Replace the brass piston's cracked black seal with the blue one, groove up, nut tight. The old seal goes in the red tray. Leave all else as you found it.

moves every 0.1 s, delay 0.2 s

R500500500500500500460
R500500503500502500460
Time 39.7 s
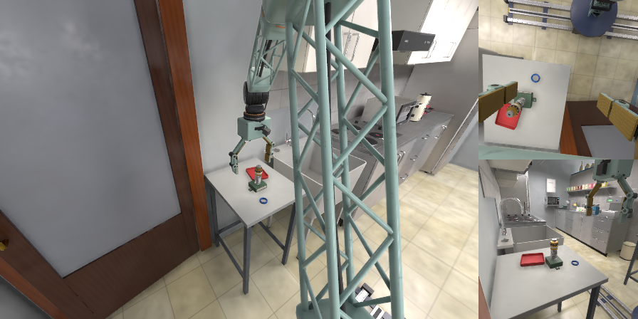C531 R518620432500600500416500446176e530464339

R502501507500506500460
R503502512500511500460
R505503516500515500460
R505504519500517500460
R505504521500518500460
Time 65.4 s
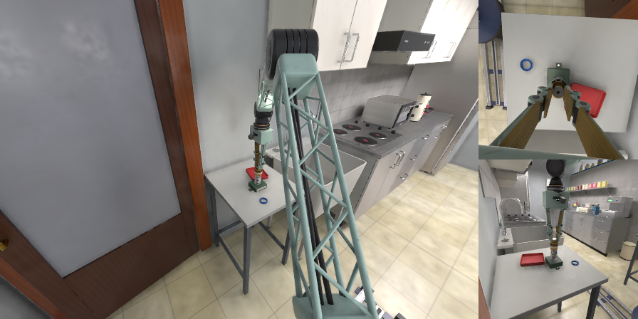C531 R533652490500600500446500584027e536504390

R500500500500459499500
R500500500500460500500
R500499500500460500500
R500499500500459500500
R500499500500459500500
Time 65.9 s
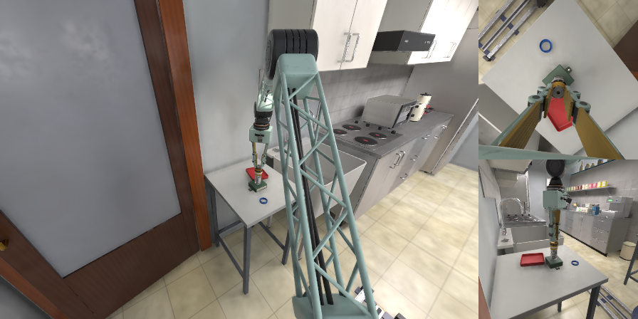C531 R533652490500600500403500523027e536504390

R500499500500459500500
R500499500500459500500
R500499500500460500500
R500499500500459500500
R500499500500459500500
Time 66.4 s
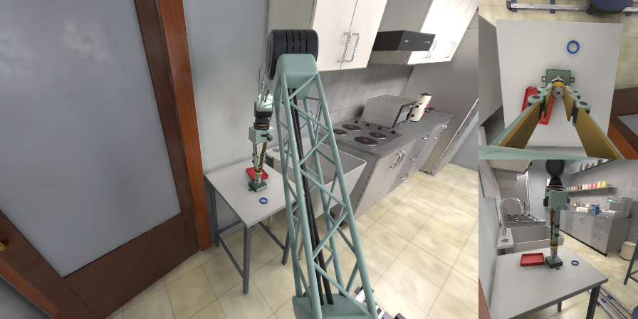C531 R533652490500600500414500448027e536504390

R500499500500459500500
R500499500500460500500
R500499500500460500500
R500499500500459500500
R500499500500459500500
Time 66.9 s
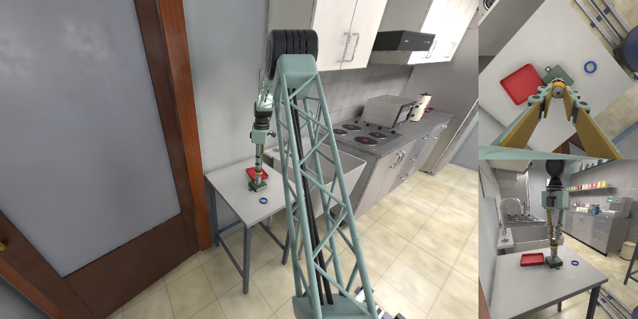C531 R533652490500600500475500403027e536504390

R500499500500459500500
R500499500500459500500
R500499500500459500500
R500499500500460500500
R500499500500460500500
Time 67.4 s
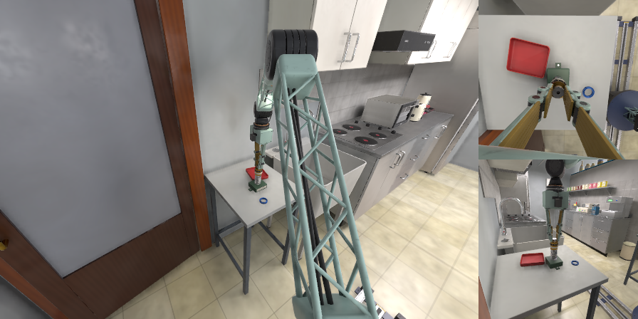C531 R533652490500600500550500413027e536504390

R500499500500459500500
R500499500500460500500
R500499500500473500500
hold
hold
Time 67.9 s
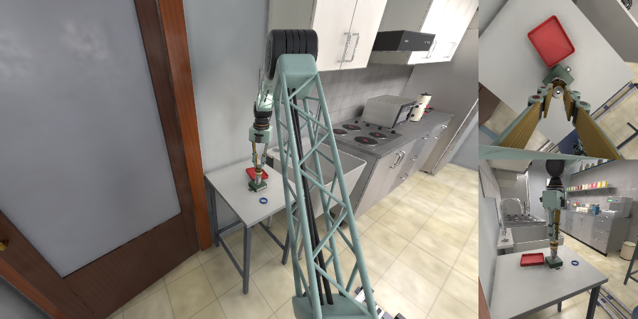C531 R533652490500600500596500472027e536504390

R500499500500500500500
hold
R500499500500500500510
hold
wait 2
R500500500500501500500
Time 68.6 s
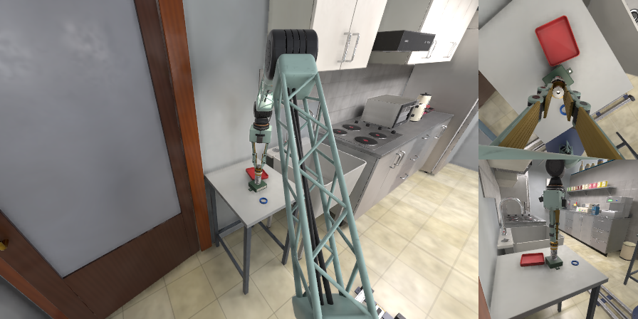C531 R533652490500600500598500481031e536504390

R500501500500514500500
R500501500500530500500
R500500500500539500500
R500500500500541500500
R500500500500541500500
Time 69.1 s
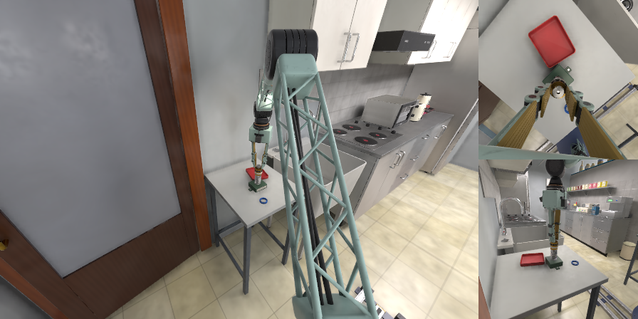C531 R533651490500600500592500460037e536504390

R500500500500541500500
R500500500500541500500
R500500500500540500500
R500500500500540500500
R500500500500541500500
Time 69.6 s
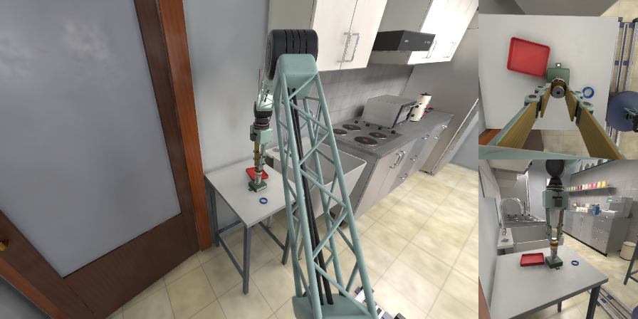C531 R533651490500600500537500407037e536504390

R500500500500541500500
R500501500500541500500
R500500500500540500500
R500500500500540500500
R500500500500541500500
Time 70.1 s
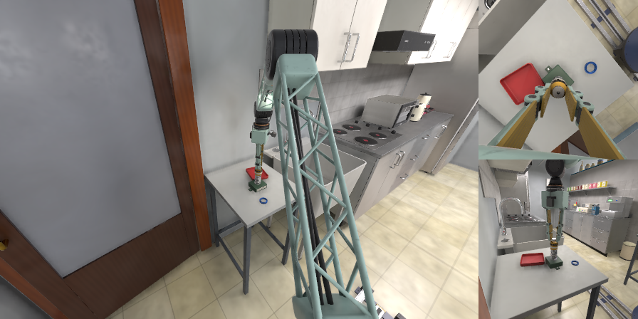C531 R533652490500600500462500408037e536504390

R500500500500541500500
R500500500500540500500
R500500500500540500500
R500501500500541500500
R500500500500541500500
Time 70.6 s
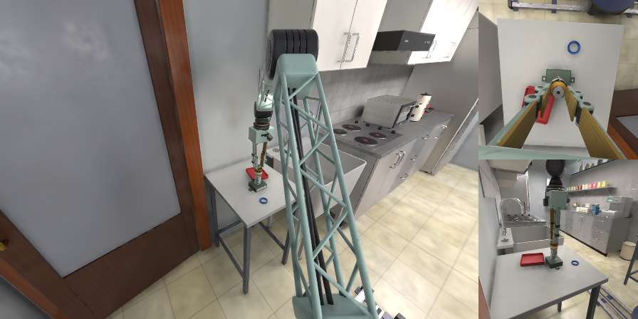C531 R533651490500600500408500460037e536504390

R500500500500541500500
R500500500500540500500
R500500500500540500500
R500500500500540500500
R500500500500541500500
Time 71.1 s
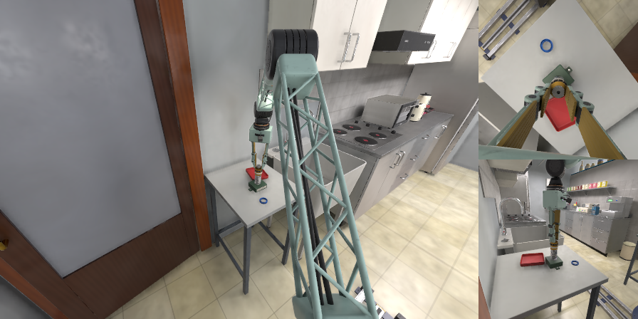C531 R533652490500600500406500535037e536504390

R500500500500541500500
R500500500500540500500
R500500500500540500500
R500500500500541500500
R500500500500541500500
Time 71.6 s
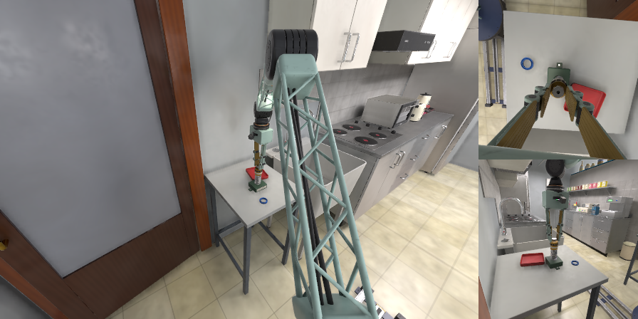C531 R533652490500600500458500591037e536504390

R500500500500541500500
R500500500500541500500
R500500500500540500500
R500500500501540500500
R500500500501541500500
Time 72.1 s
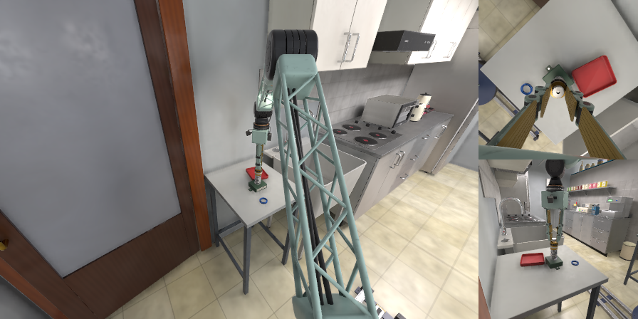C531 R533652490500600500533500594037e536505390

R500500500500541500500
R500501500500540500500
R500501500500538500500
R500499499500524500500
hold
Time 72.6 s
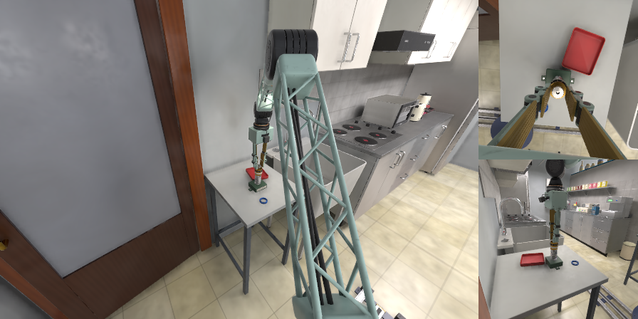C531 R533652490500600500589500545037e536504390

R500500500
R500500500500499500485
hold
R500500500
hold
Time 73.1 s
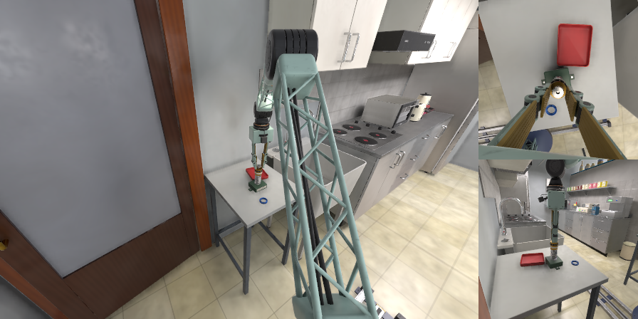C531 R533652490500600500597500525037e536504390

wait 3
R500500500500500500494
hold
hold
R500500500500483500500
R500500500500466500500
R500500500500459500500
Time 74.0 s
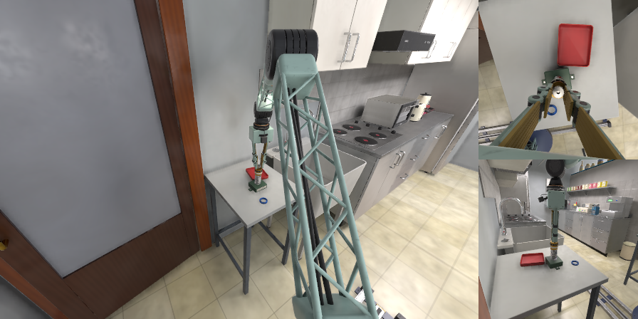C531 R533652490500600500597500525027e536504390

R500500500500459500500
R500500500500459500500
R500500500500460500500
R500500500500460500500
R500500500500459500500
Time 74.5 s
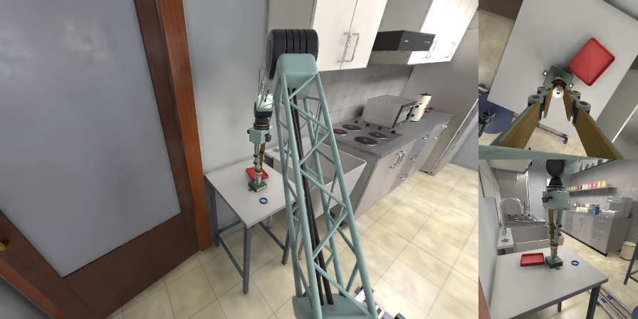C531 R533652490500600500556500583027e536504390

R500500500500459500500
R500500500500459500500
R500500500500459500500
R500500500500459500500
R500500500500459500500
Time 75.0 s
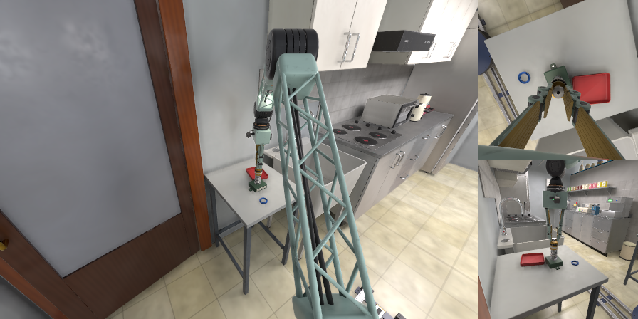C531 R533652490500600500483500598027e536504390

R500500500500460500500
R500500500500460500500
R500500500500459500500
R500500500500459500500
R500500500500459500500
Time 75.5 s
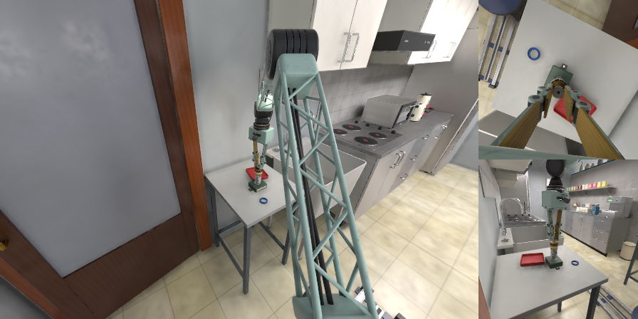C531 R533652490500600500419500559027e536504390

R500500500500459500500
R500500500500460500500
R500500500500460500500
R500500500500459500500
R500500500500459500500
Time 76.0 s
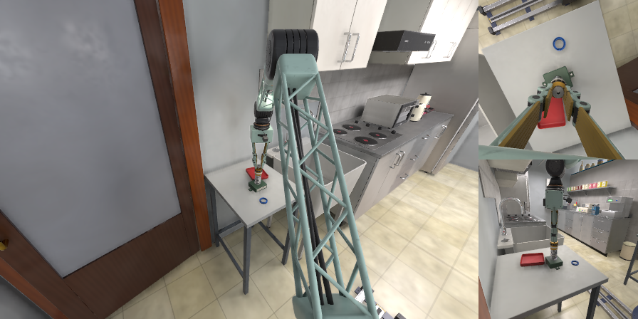C531 R533652490500600500401500485027e536504390

R500500500500459500500
R500500500501459500500
R500500500501459500500
R500500500500459500500
R500500500500459499500
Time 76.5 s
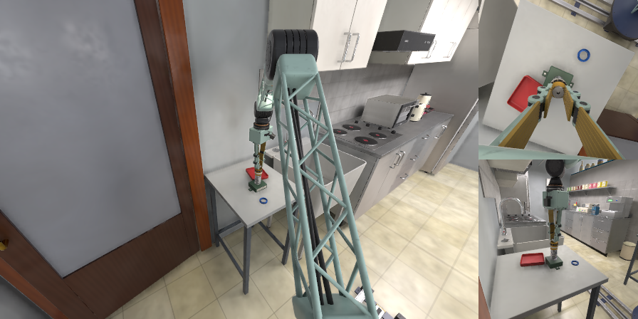C531 R533652490500600500440500420027e536504390

R500500500500460499500
R500500500500460500500
R500500500500459500500
R501500500500459500500
R501500500500459500500
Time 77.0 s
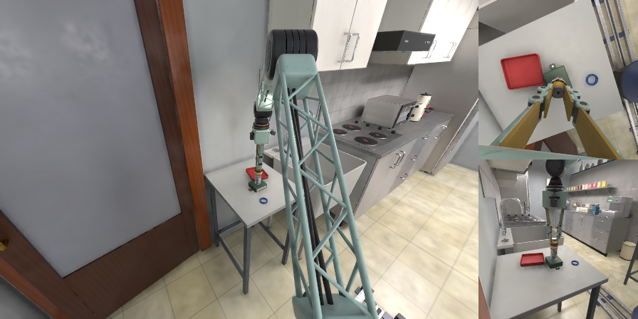C531 R533652490500600500513500401027e536504390

R500500500500460500500
R500500500500459500500
R500500500500459500500
R501500500501460500500
R500499500501464500500
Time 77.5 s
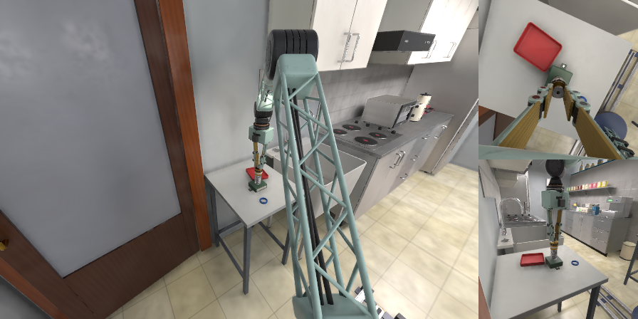C531 R533652490500600500579500438027e536504390

R500498500500479500500
R500497500
hold
hold
R500497500500500500510
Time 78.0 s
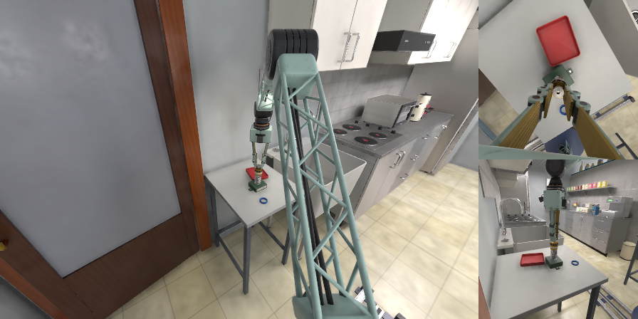C531 R533651489500600500598500483027e536504389

hold
hold
R500497500
R500501500500506500500
R500501500500521500500
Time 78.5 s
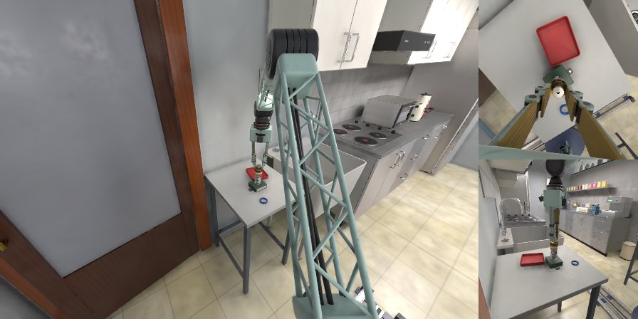C531 R533651490500600500598500483037e536504389

R500500500500535500500
R500500500500541500500
R500501500500541500500
R500501500500541500500
R500500500500541500500
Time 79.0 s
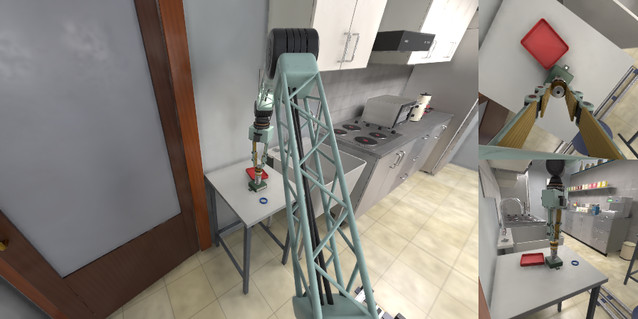C531 R533651490500600500581500442037e536504389

R500500500500541500500
R500500500500541500500
R500501500500541500500
R500501500500541500500
R500500500500541500500
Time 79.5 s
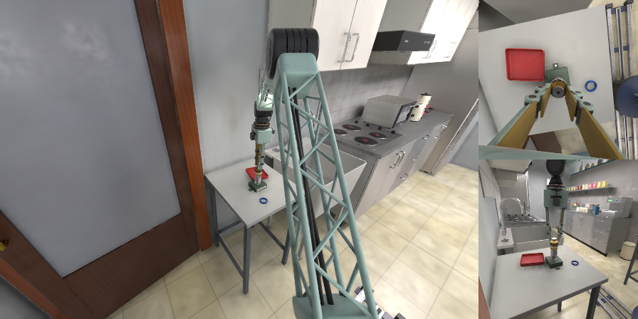C531 R533651490500600500517500401037e536504389

R500500500500541500500
R500500500500541500500
R500500500500541500500
R500500500500541500500
R500500500500542500500
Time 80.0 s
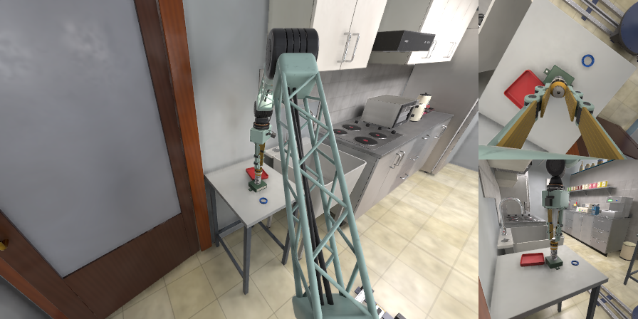C531 R533651490500600500442500418037e536504389

R500500500500541501500
R500500500500541501500
R500500499500541500500
R500501500500541500500
R500500500500541500500
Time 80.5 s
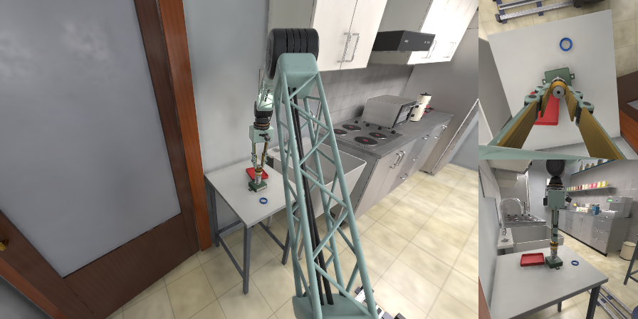C531 R533651490500600500401500483037e536504389

R500500500500541500500
R499500500500541500500
R500501500500541500500
R500501500500541501500
R500500500500541501500
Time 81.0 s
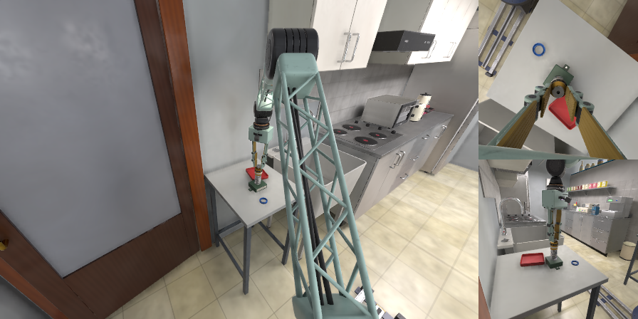C531 R533651490500600500418500557037e536504389

R500499500500541500500
R500500500500541500500
R500500500500541500500
R501500500500541500500
R500500500500541500500
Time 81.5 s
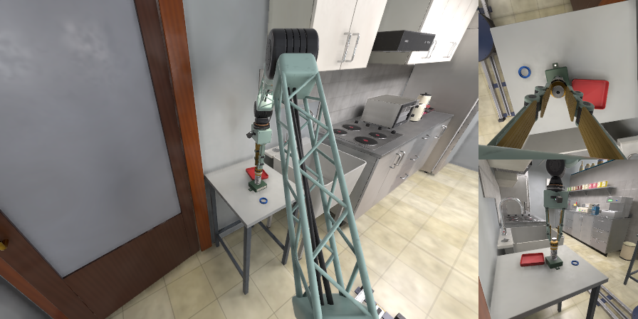C531 R533651490500600500482500598037e536504389

R500501500500542500500
R500501500500541500500
R500500500500541500500
R500500500500541500500
R500500500500541500500
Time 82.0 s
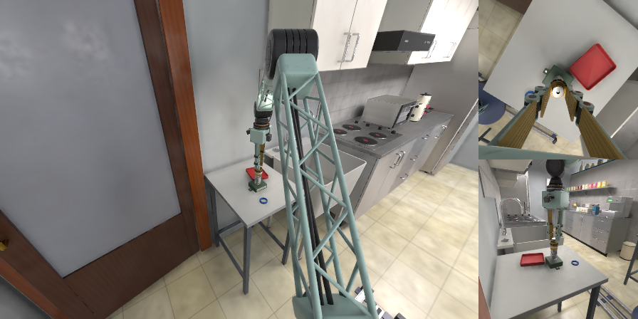C531 R533652490500600500557500582037e536504390

R500500500500541500500
R500500500500529500500
R500500500500512500500
hold
R500500500500499500485
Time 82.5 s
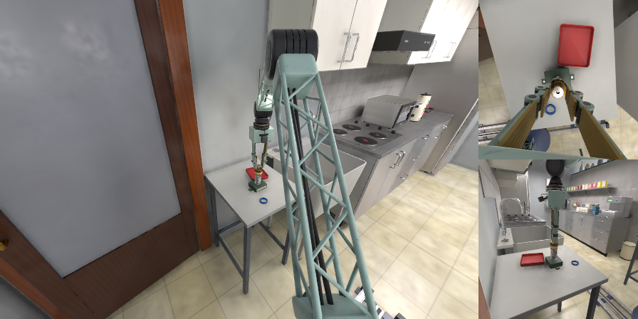C531 R533651490500600500597500525037e536504390

hold
hold
hold
R500499500
hold
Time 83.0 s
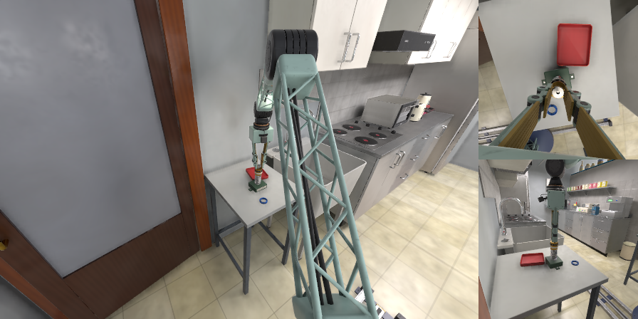C531 R533652490500600500597500524027e536504390

R500499500500500500494
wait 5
R501498500
hold
hold
R500498500500483500500
R500498500500466500500
R500498500500459500500
R501498500500459500500
R501498500500459500500
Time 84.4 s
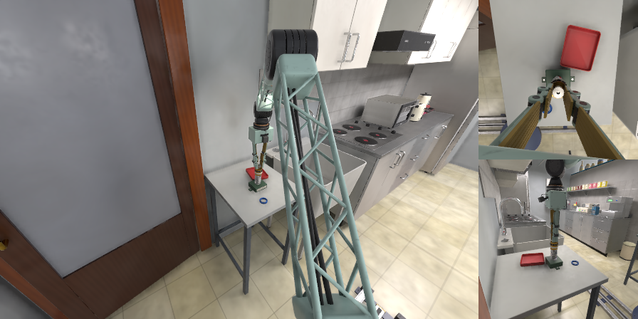C531 R533652490500600500588500547027e536504390

R501498500500460500500
R500498500500460500500
R500498500500459500500
R501498500500459500500
R501498500500459500500
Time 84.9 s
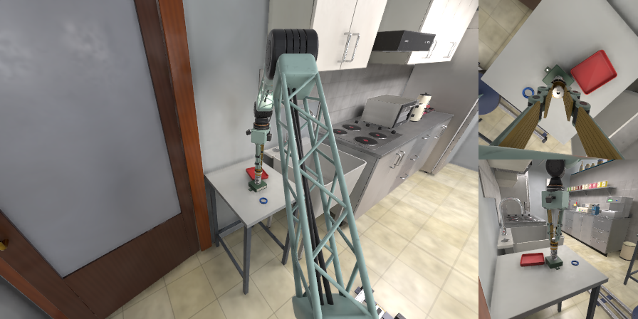C531 R533652490500600500530500595027e536504390

R501498500500460500500
R500498500500459500500
R500498500500459500500
R500498500500459500500
R501498500500459500500
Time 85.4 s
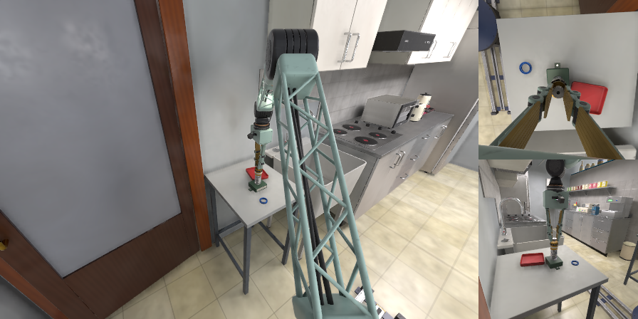C531 R533652490500600500455500589027e536504390

R501498500500460500500
R501498500500460500500
R500498500501459500500
R500498500501459500500
R500498500500459500500
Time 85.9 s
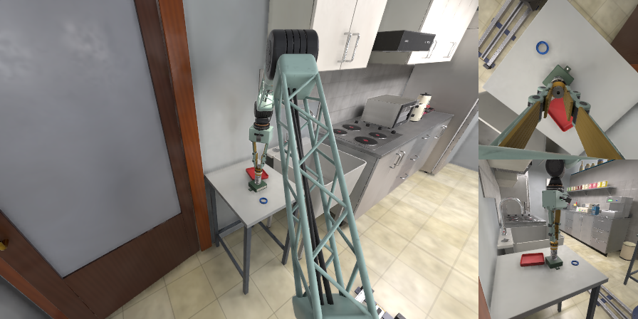C531 R533652490500600500405500532027e536504390

R501498500499459499500
R501498500500460499500
R501498500501460500500
R500498500501459500500
R500498500500459500500
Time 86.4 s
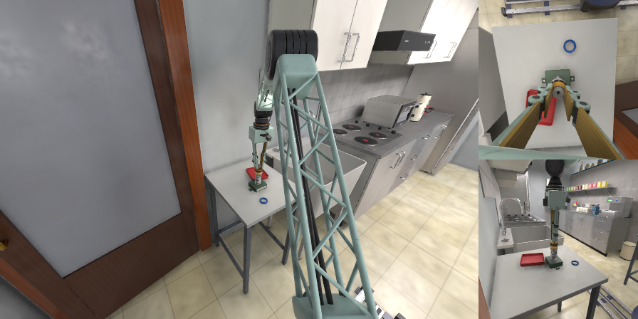C531 R533651490500600500410500457027e536504390

R500498500500459499500
R501498500500459500500
R501498500500460500500
R501498500500459500500
R500498500500459499500
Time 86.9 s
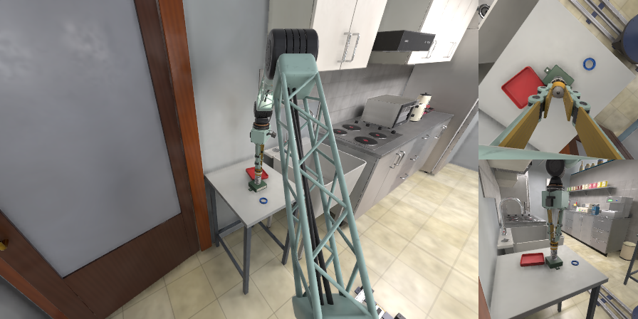C531 R533651490500600500466500406027e536504390

R500498500500460500500
R500498500500460500500
R501498500500459500500
R501498500501459500500
R501498500501459500500
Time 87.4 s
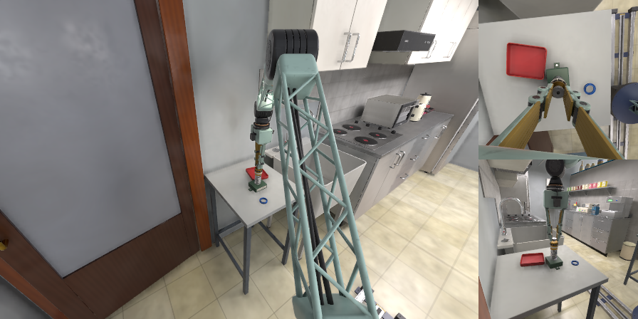C531 R533651490500600500541500409027e536504390

R500498500500459500500
R500498500500459500500
R500498500500464500500
R501496500501480499500
R501495500
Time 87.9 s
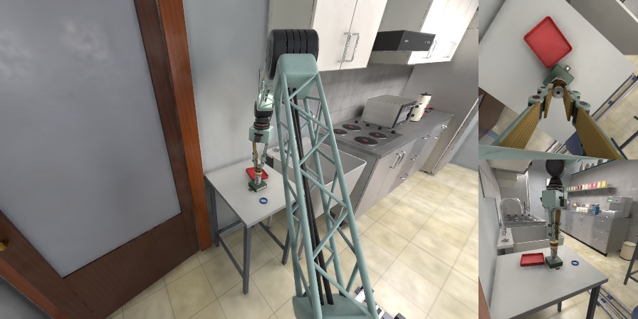C531 R533651490499600500593500464027e536504390

R500495500500500500500
hold
hold
R501495500501500500510
hold
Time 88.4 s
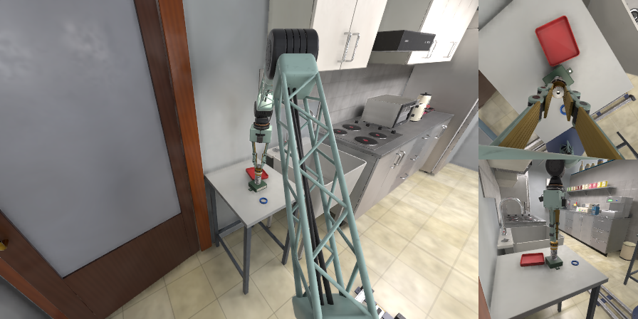C531 R533651489500600499598500481027e536504389

hold
hold
R499501499499505500500
R499503500499521500500
R500501500500535500500
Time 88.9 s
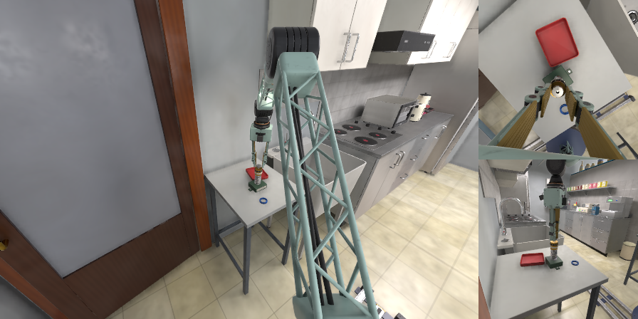C531 R533649490500600501598500481037e536503389

R500500500500540500500
R500501500500541500500
R500501500500541500500
R500500499500540500500
R500500500500540500500
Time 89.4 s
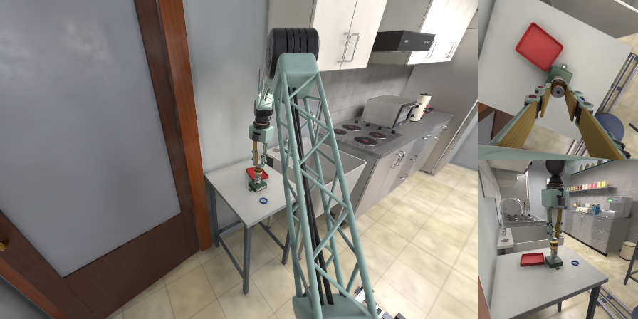C531 R533650490500600500570500429037e536504389

R500501500500541500500
R500501500500541500500
R500500500500540500500
R500500500500540500500
R500501500500541500500
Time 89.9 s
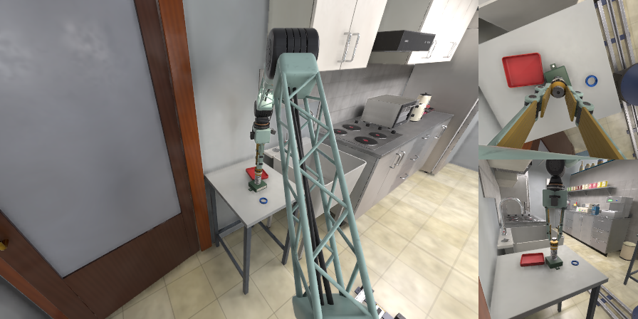C531 R533650490500600500501500400037e536504389

R500500500500541500500
R500501500500541500500
R500500500500540500500
R500500500500540500500
R500500500500540500500
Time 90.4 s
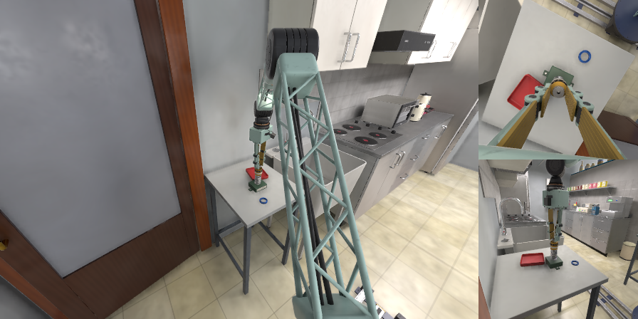C531 R533651490500600500431500428037e536504389

R500501500500541500500
R500501500500538500500
R500500500500523500500
R500499500500508500500
R500500500
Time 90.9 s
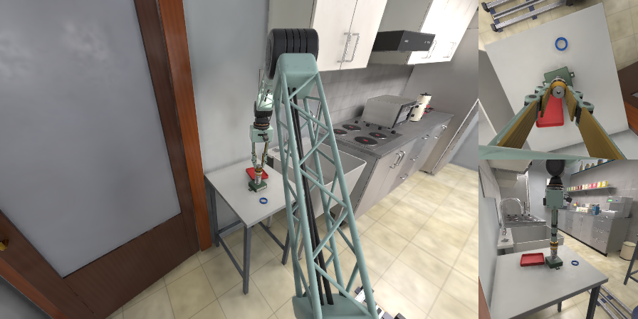C531 R533651490500600500400500494037e536504389

R500500500500500500485
hold
R500500500
hold
hold
